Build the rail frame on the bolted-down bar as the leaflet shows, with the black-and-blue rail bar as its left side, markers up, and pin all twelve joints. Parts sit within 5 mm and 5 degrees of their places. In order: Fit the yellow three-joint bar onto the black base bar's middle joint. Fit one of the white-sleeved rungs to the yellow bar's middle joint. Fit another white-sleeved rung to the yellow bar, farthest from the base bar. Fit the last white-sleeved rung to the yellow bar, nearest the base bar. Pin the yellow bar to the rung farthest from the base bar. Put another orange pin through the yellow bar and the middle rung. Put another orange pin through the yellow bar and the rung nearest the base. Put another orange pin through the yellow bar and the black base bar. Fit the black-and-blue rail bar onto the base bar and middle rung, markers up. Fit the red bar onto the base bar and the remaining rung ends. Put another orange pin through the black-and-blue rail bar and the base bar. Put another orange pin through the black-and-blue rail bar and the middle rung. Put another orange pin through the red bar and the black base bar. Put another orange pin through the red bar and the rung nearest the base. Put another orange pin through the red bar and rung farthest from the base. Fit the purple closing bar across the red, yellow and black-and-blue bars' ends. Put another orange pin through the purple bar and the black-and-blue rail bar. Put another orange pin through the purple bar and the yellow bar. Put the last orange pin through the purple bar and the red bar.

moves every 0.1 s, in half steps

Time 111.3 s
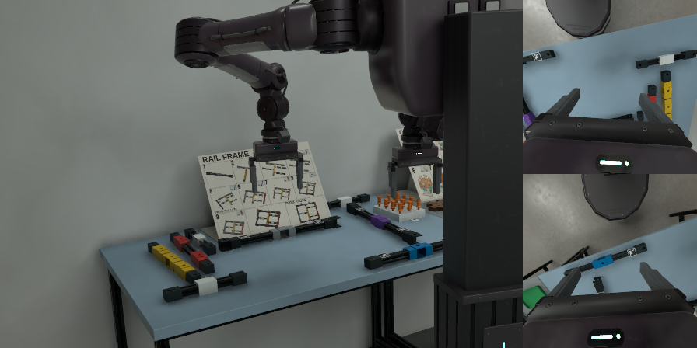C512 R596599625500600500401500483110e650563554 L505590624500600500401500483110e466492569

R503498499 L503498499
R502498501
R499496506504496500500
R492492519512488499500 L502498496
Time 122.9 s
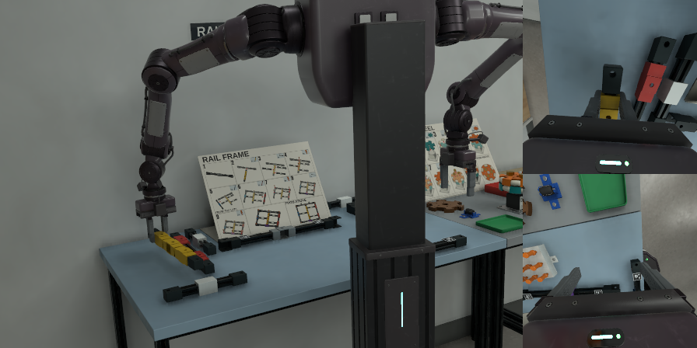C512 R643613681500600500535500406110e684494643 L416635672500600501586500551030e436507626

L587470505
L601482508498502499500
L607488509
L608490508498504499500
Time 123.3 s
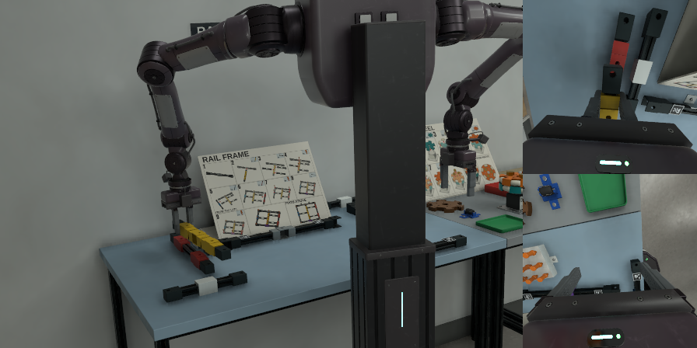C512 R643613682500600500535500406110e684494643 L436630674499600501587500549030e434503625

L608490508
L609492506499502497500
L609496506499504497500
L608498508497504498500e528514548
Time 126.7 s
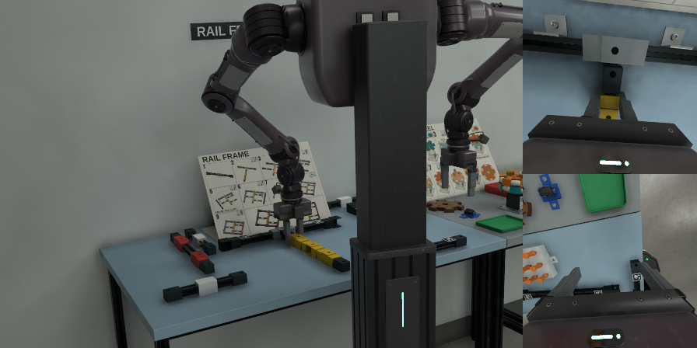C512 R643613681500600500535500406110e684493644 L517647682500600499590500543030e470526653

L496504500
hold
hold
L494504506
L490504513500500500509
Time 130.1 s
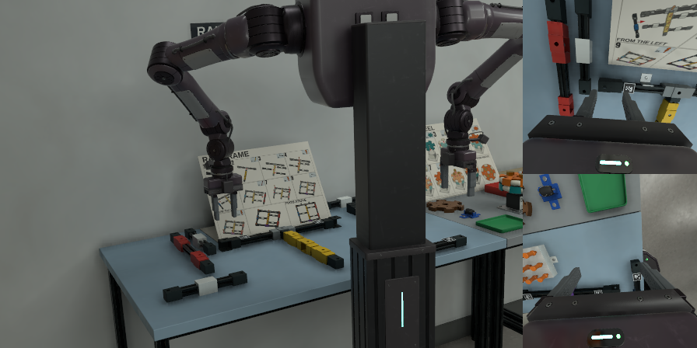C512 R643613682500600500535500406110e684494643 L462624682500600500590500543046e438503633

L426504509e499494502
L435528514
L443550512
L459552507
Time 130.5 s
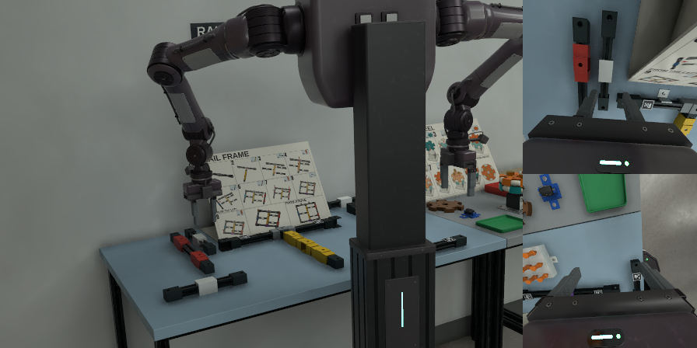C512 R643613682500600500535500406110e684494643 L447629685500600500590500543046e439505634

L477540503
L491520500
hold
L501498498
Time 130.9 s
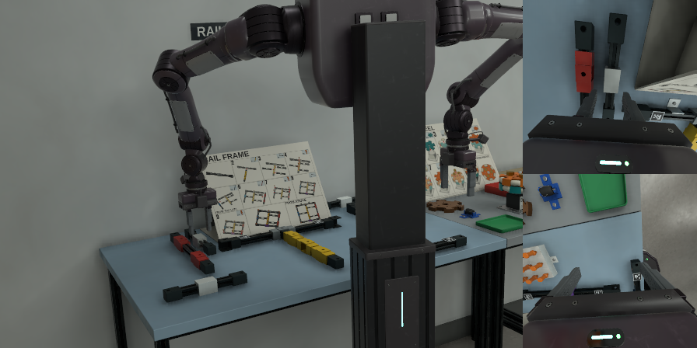C512 R643613682500600500535500406110e684494643 L444635686500600500590500543046e441509636

hold
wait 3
L501500498
hold
hold
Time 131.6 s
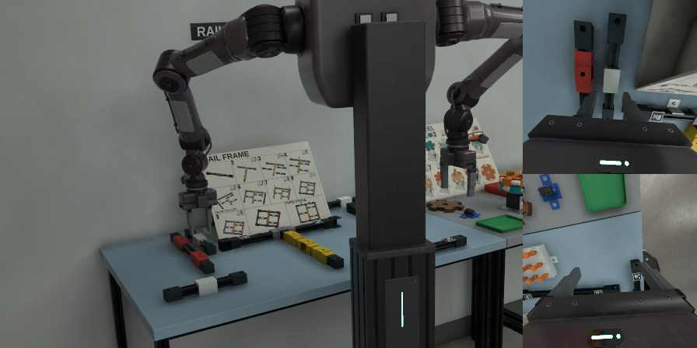C512 R643613682500600500535500406110e684494643 L445635686500600500590500543046e442509636

hold
L501516498
L501534498
L501540498
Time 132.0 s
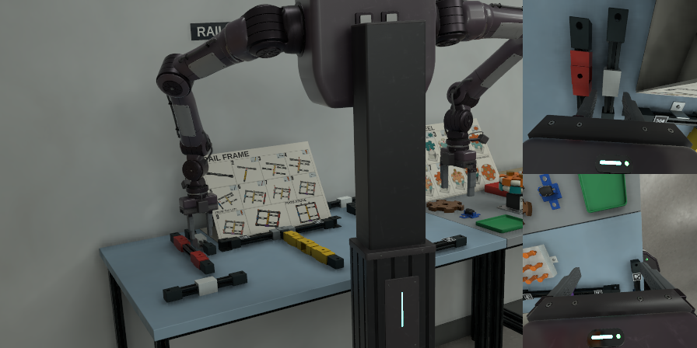C512 R643613682500600500535500406110e684494643 L445640686500600500590500543046e444512637

L500534500
L501528498
L501524498
L499512497
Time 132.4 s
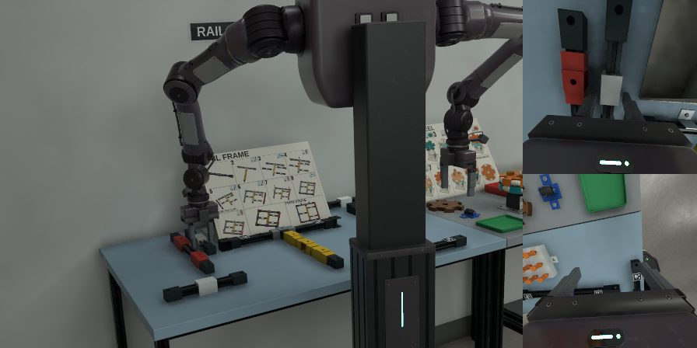C512 R643613682500600500535500406110e684494643 L445647686500600500590500543046e447517639

hold
hold
hold
L501500498500502500460
L501500498500502500460
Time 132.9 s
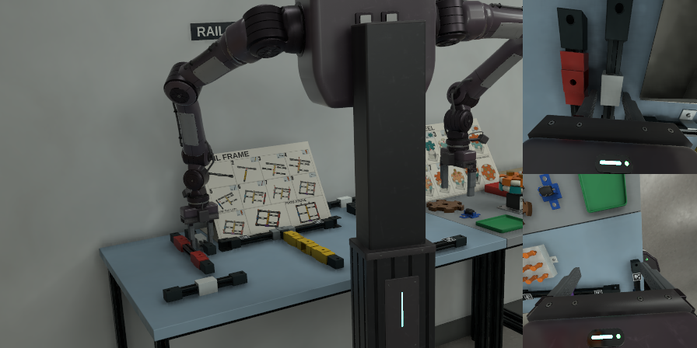C512 R643613682500600500535500406110e684494643 L445647686500600500591500542046e448517639

L501498498500500500460
hold
hold
L499500497500500500469
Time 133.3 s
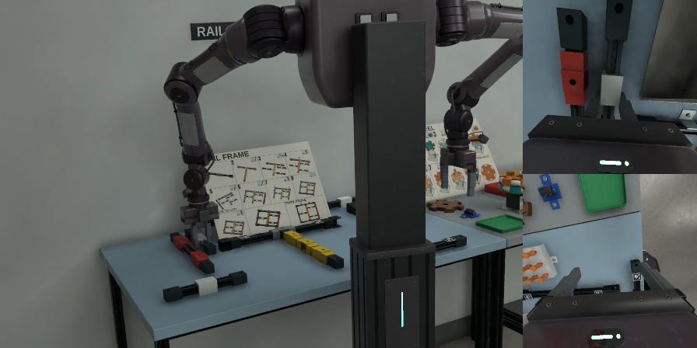C512 R643613682500600500535500406110e684494643 L445647686500600500591500542030e448517640

L499496497
L499478497
L498458499
L502444497500496500500
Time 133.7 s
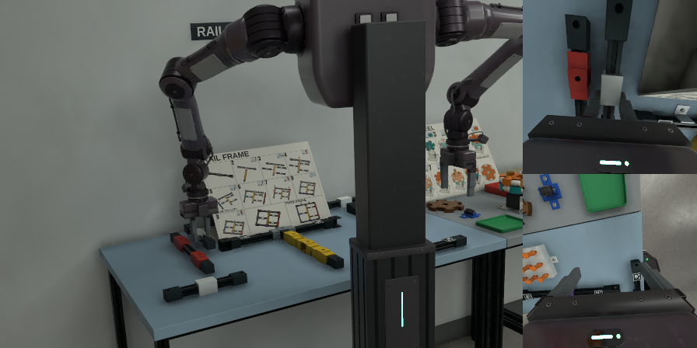C512 R643613682500600500535500406110e684494643 L445641686500600500590500543030e445514638

L512442491501490498500
L533452477501474498500
L554468464500456500500
L575482452500440500500e486496476
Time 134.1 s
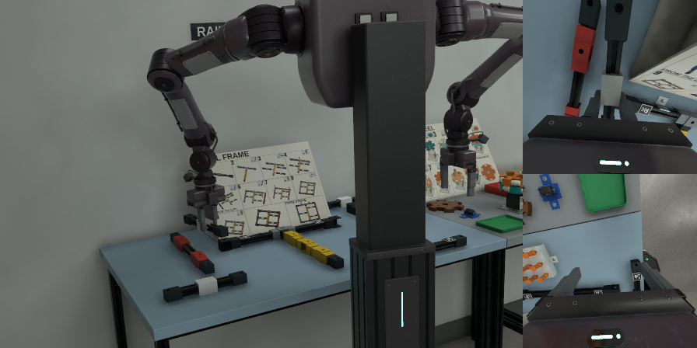C512 R643613681500600500535500406110e684494643 L454632680500600500576500564030e439508631

L586492445500432500500
L589498442500428500500
L591500443500428500500
L589498442500428500500
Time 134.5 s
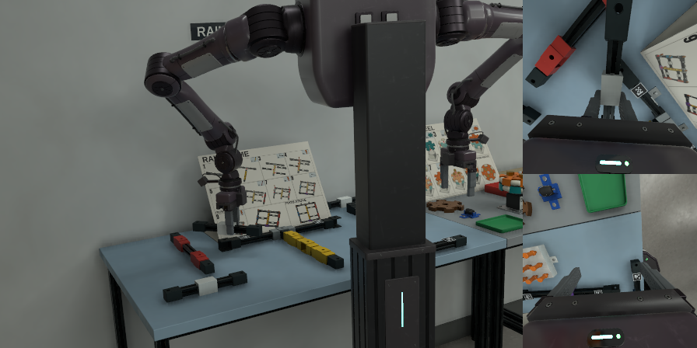C512 R643613681500600500535500406110e684494643 L474631668500600500532500595030e437510626

L589498442498428499500
L589500442499428497500
L589504444501428498500e516532504
L578512450500436500500
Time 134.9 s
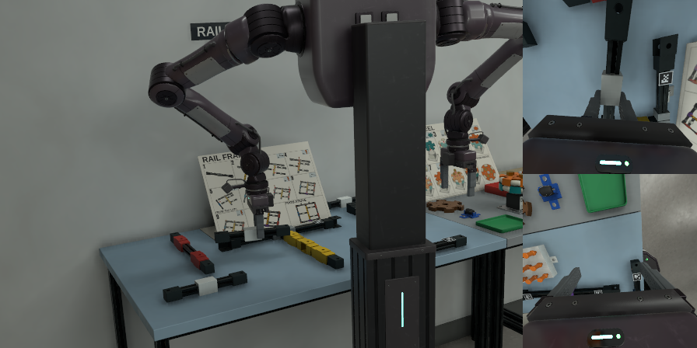C512 R643613681500600500535500406110e684494643 L493632656500600500478500598030e439517625

L566522459500448500500
L540538474500468500500
L516552488500486500500
L501554494
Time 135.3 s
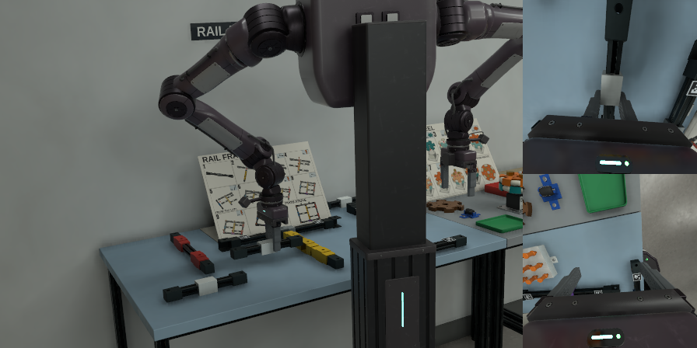C512 R643613682500600500535500406110e684494643 L501642651500600500458500591030e444525626

L500544496
L499524497
hold
hold
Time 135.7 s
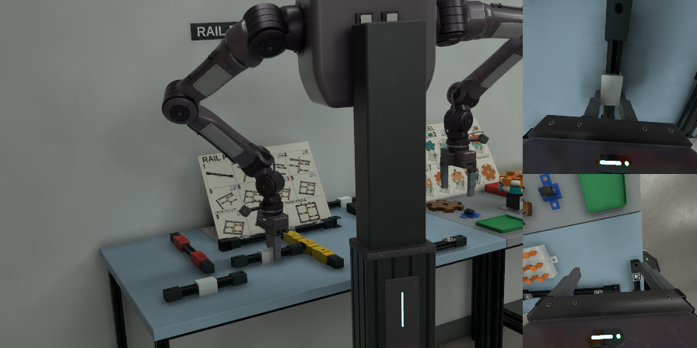C512 R643613682500600500535500406110e684494643 L501646651500600500458500591030e446528627

L501502498500498500509
L502504501
L503504502
L505504503
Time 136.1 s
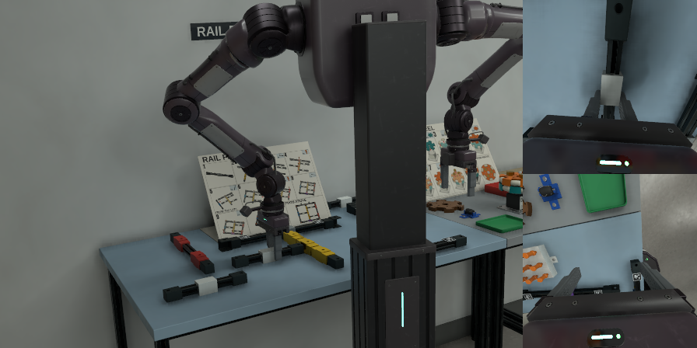C512 R643613681500600500535500406110e684494643 L501647652500600500458500591030e447529627

hold
L501504498
hold
hold
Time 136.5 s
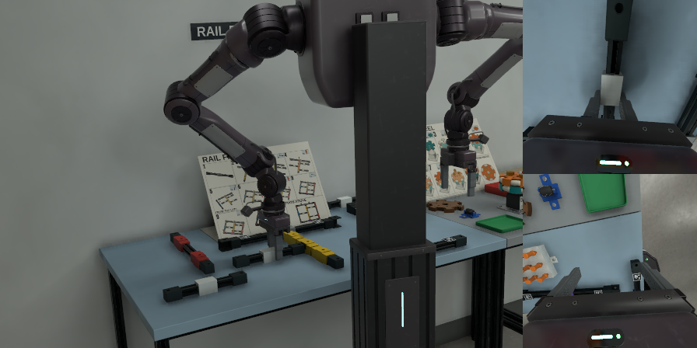C512 R643613682500600500535500406110e684494643 L502647652500600500458500591030e447529627

L499504497500500500509
L499502497
hold
hold
L504500500
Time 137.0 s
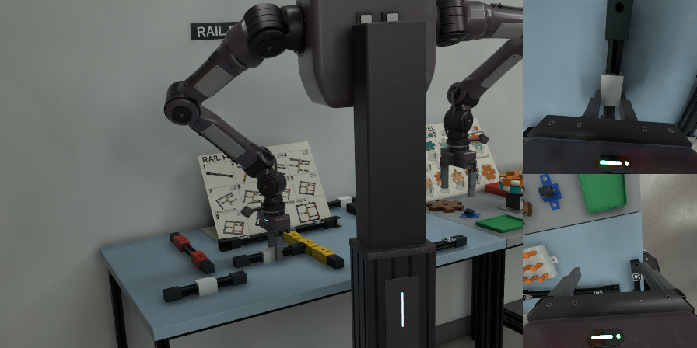C512 R643613682500600500535500406110e684494643 L502647652500600500458500591030e447529627

L511500504
L518500508
L521500507
L519500506e515504518
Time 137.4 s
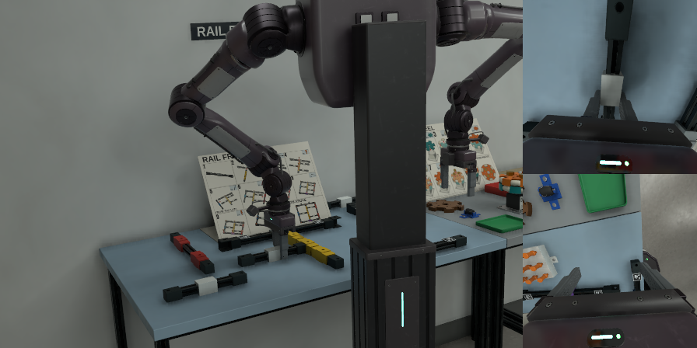C512 R643613682500600500535500406110e684494643 L506647654500600500457500591030e450531629

L517500507
L510500506
L504500500
hold
hold
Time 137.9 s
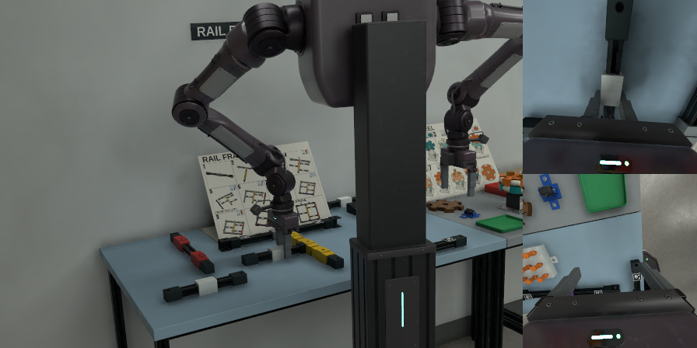C512 R643613682500600500535500406110e684494643 L508647655500600500458500591030e452531631

hold
L499500497500500500520
hold
hold
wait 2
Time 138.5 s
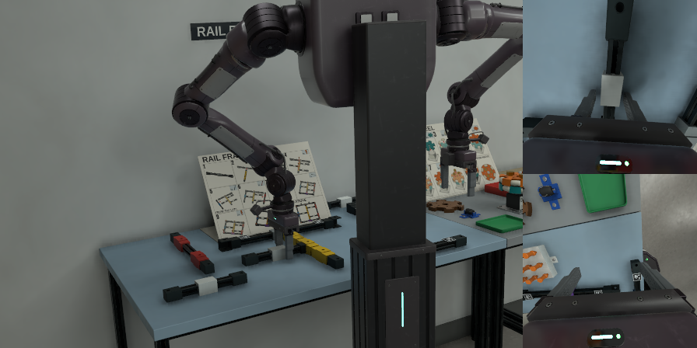C512 R643613682500600500535500406110e684494643 L508647655500600500458500591050e452531631

hold
L498488499
L498466499
L497450498
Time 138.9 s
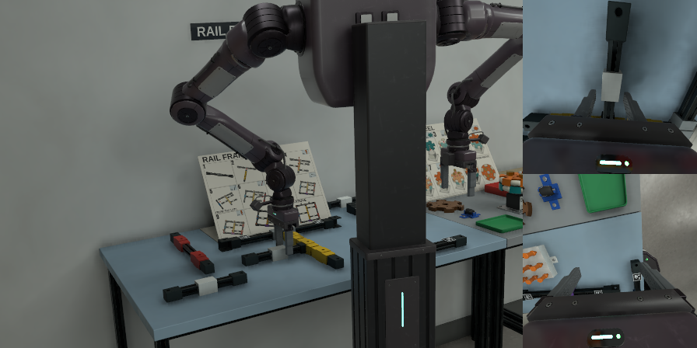C512 R643613682500600500535500406110e684494643 L508642655500600500458500591050e450530631

L491446491
L477454476
L457470453
L439484436
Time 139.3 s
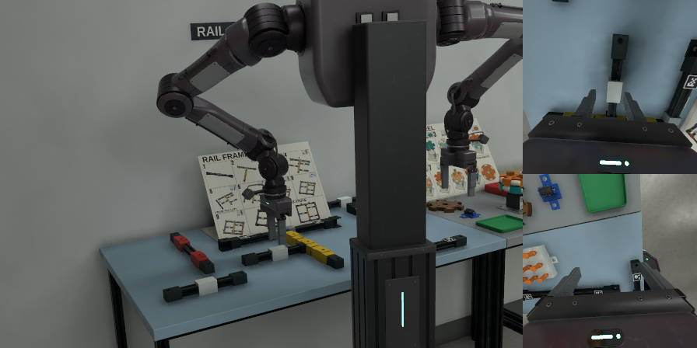C512 R643613682500600500535500406110e684494643 L502634648500600500458500591050e443524625

L428496423
L426502420501498498500
L426502420e461448430
L426502420
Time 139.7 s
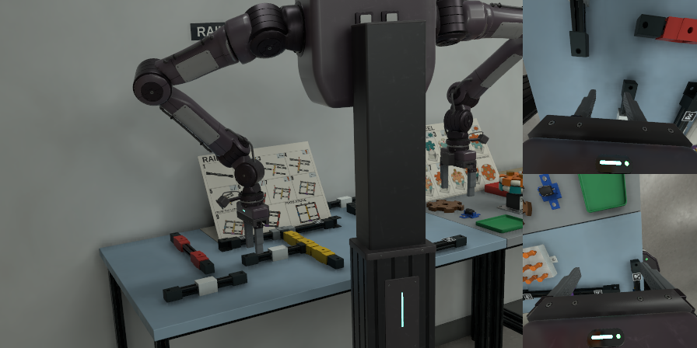C512 R643613681500600500535500406110e684494643 L485634631500600500457500590050e433514609

L425502421
L427504418
L426504420500498500500
L426502420
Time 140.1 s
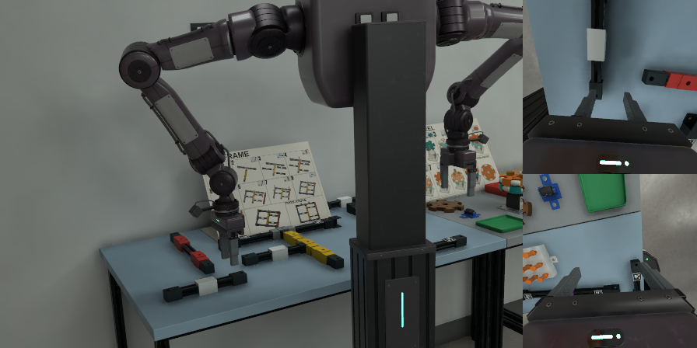C512 R643613681500600500535500406110e684494643 L469634613500600500456500590050e429503594

L426502420
L435502432
L451502448
L472500468
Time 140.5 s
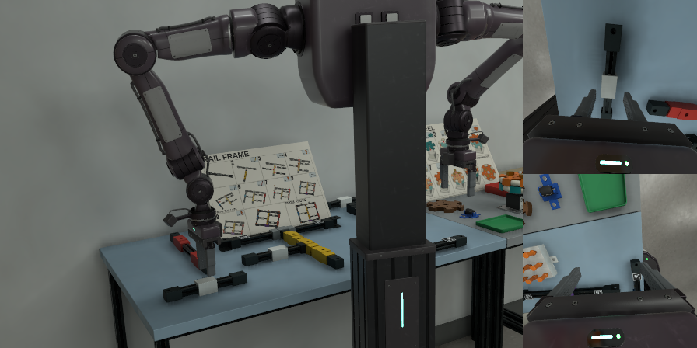C512 R643613681500600500535500406110e684494643 L456635600500600500456500590050e429496586

hold
hold
hold
L501500498
hold
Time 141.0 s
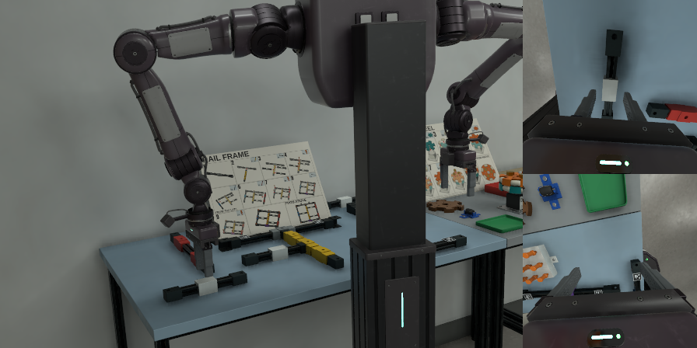C512 R643613682500600500535500406110e684494644 L456635599500600500456500590050e429495586

L502500497
hold
L501500498
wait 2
L501518498
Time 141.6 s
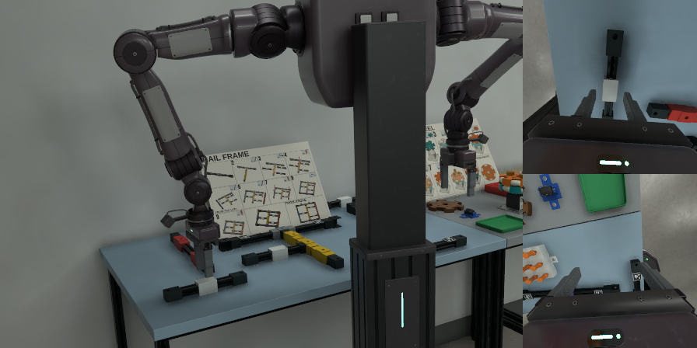C512 R643613682500600500535500406110e684494643 L456635599500600500456500590050e429495586

L503536499
L500540500
L498536499
L499530497
